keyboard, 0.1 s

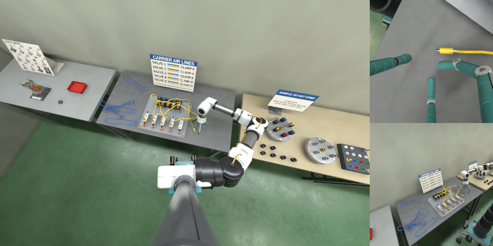R 124 1084 360, -3 98 -21, 14 21 97, 45, tips 0 -47 200, 17 10 200, -17 10 199. Base. Head -2 69. Camera 1137, 0 93 36, 100 0 0

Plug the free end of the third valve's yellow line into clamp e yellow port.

> a3 f1 w2 q1
